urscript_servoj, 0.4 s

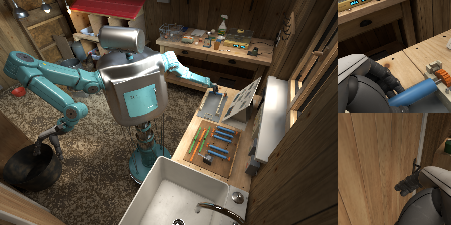R joints -10 135 7 130 -97 94 11, 352 -489 507, 50 -41 -76, -63 -78 0, 96, tips 15 -12 123, 21 106 124, 4 106 125. L joints -33 30 52 47 16 -23 89, -53 785 36, 34 25 -91, 60 -80 0, 17, tips 15 -30 124, 24 -62 125, 6 -61 125. Torso joints 476. Base. Camera 919 -200 1139, -62 30 -72, 46 89 -2
servoj([-0.1746, 2.3525, 0.1248, 2.2624, -1.6964, 1.6460, 0.1966]) # right
rq_move(0) # right
set_thumb([0.015, -0.012, 0.123]) # right
set_index([0.021, 0.106, 0.124]) # right
set_middle([0.004, 0.106, 0.125]) # right
servoj([-0.5698, 0.5290, 0.9143, 0.8121, 0.2738, -0.4049, 1.5595]) # left
rq_move(211) # left
set_thumb([0.015, -0.030, 0.124]) # left
set_index([0.024, -0.062, 0.125]) # left
set_middle([0.006, -0.061, 0.125]) # left
set_torso([0.476])
set_base([0.000, 0.000, 0.0000])

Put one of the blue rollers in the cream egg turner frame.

servoj([-0.5486, 0.5501, 0.8965, 0.7679, 0.2749, -0.4087, 1.5466]) # left
rq_move(251) # left
set_thumb([0.015, -0.038, 0.122]) # left
set_index([0.024, -0.058, 0.124]) # left
set_middle([0.006, -0.057, 0.124]) # left
